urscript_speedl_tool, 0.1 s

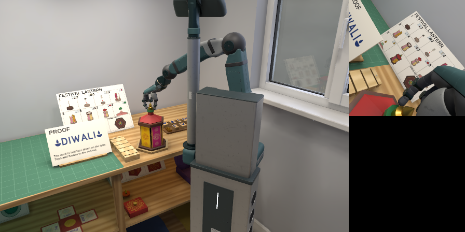R -136 493 1388, -3 100 2, -83 -4 56, 15, tips 8 26 124, 23 68 125, 7 45 69. Base. Camera 729, -1 37 93, 100 1 0

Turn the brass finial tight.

speedl(in_tool([0.000, 0.000, 0.000, 0.00, 0.00, 0.00]), a=5)
rq_move(243)
set_thumb([0.002, 0.019, 0.000])
set_index([-0.006, -0.010, -0.001])
set_middle([0.000, 0.000, 0.000])
set_base([0.000, 0.000, 0.00])
